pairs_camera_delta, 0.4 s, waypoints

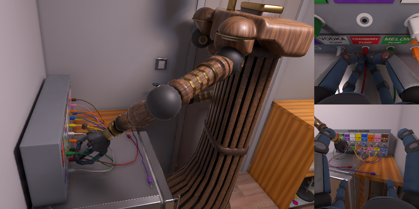R 4 -34 1510, -82 1 -57, -55 31 78, 195, tips 0 -110 179, 109 0 179, 0 109 179, -109 0 179. L -379 254 1075, -79 61 7, -58 -78 22, 7, tips 0 9 176, 10 -8 175, -1 -18 178, -13 -1 178. Base. Camera 810, 10 -89 -45

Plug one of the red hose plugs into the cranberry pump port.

R: position x=-1 y=+0 z=+0 rotation rx=+0.1 ry=+0.1 rz=-0.2 thumb thumb_x=+0 thumb_y=+0 thumb_z=+0 index index_x=+0 index_y=+0 index_z=+0 middle middle_x=+0 middle_y=+0 middle_z=+0 ring ring_x=+0 ring_y=+0 ring_z=+0 | L: position x=-9 y=+3 z=-4 rotation rx=-0.1 ry=-0.2 rz=+0.0 grip=+1 thumb thumb_x=+0 thumb_y=+4 thumb_z=+2 index index_x=+2 index_y=+8 index_z=+2 middle middle_x=+1 middle_y=+2 middle_z=-1 ring ring_x=+2 ring_y=+1 ring_z=-1
